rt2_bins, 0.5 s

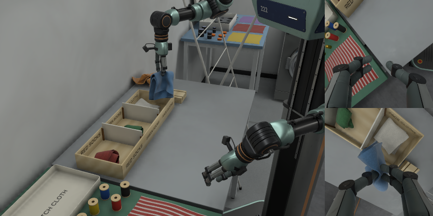R 368 -415 233, 1 4 -100, -12 -99 -4, 3, tips 0 -9 143, 12 10 145, -12 12 146. L 426 169 107, 33 -41 -85, -94 -8 -33, 30, tips 0 24 146, 12 -23 147, -12 -23 147. Base. Camera 854 811 800, -32 -81 -50, -93 37 -1

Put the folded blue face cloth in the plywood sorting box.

0 147 118 126 133 126 65 255 128 128 128 128 128 128 128 128 128 128 128 128 128 128 128 195 128 128 128 128 128 128 128 128 128 128 128 128
